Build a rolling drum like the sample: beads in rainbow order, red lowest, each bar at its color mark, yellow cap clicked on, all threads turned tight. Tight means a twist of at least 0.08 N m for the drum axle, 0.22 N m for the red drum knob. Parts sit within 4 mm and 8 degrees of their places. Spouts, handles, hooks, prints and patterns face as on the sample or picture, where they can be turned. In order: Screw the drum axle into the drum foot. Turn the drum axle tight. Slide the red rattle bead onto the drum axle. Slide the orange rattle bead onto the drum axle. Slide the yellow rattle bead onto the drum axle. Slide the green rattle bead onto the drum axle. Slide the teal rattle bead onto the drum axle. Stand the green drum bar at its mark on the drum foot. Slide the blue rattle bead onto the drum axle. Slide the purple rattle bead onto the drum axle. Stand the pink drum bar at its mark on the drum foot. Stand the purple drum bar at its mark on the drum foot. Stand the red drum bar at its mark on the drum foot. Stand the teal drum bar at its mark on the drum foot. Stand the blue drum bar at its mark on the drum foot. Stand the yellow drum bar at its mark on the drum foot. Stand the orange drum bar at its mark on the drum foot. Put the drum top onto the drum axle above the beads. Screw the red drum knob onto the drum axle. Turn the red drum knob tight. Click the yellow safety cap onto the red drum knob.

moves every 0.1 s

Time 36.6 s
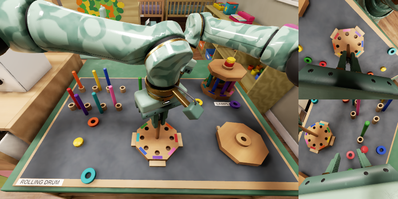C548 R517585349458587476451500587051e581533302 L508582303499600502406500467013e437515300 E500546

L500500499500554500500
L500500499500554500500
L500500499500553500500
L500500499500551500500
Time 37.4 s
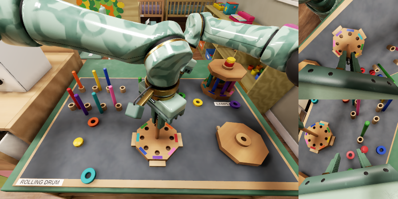C548 R517584349458587476451500587051e581533302 L507582303499600502439498579013e437512299 E500546

hold
L500500499500499500513
hold
L500500500500500500500
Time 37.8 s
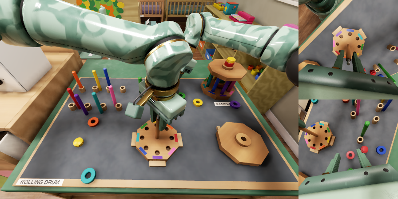C547 R517584349458587476451500587051e581533302 L507582303499600502439498579026e437512299 E500546

L500499500
hold
hold
L500499499500498500500
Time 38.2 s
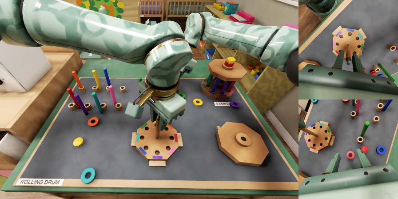C547 R517584349458587476451500587051e581533302 L507582303499600502438498579026e437512299 E500546

L500500499500491500500
L500500500500481500500e499506502
L500499500500466500500
L499499499500453500500
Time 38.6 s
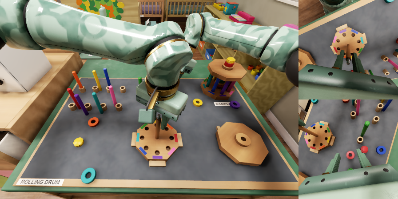C548 R517585349458587476451500587051e580533302 L508582304499600501413499549026e437514299 E500546

L499500499500447500500
L500500499500446500500
L500499500500446500500
L500499500500446500500
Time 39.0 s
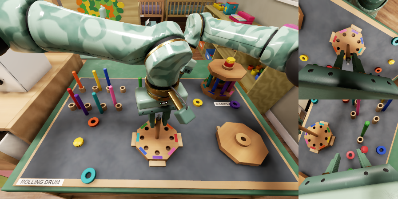C548 R517585349458587476451500587051e580533302 L507582304499600501405499469026e437516300 E500546

L500500499500446500500
L500500499500446500500
L500499499500446500500
L500499499500447500500e499511503
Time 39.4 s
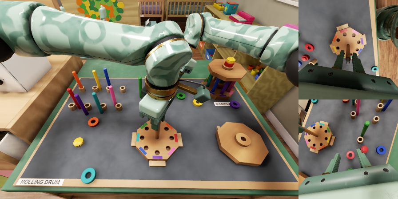C548 R517585349458587476451500587051e580533302 L507582303499600501449500414026e436518301 E500546

L500500500501447500500
L500500500501446500500
L500499499500446500500
L500499499500446500500
